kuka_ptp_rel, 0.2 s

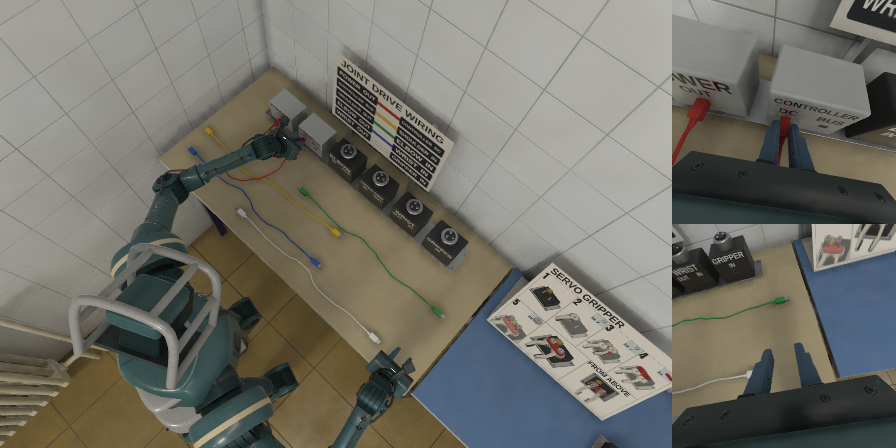R joints 11 43 1 125 45 -82 11, 482 -300 931, 68 18 -71, 25 -97 0, 30. L joints 29 50 -22 84 34 -57 29, 606 467 850, 69 19 -70, 26 -97 0, 13. Torso joints 357. Base. Camera 229 -281 2262, 21 28 -93, 85 -53 3

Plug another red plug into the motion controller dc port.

R: PTP_REL {A1 -0.37, A2 0.11, A3 0.41, A4 0.36, A5 0.16, A6 0.03, A7 0.02}
L: PTP_REL {A1 -1.74, A2 1.04, A3 0.69, A4 2.50, A5 -0.20, A6 -0.46, A7 1.34}
L: GRIP(0.0)
SET_base({forward 0.3, left 0.1, turn_left -0.03})
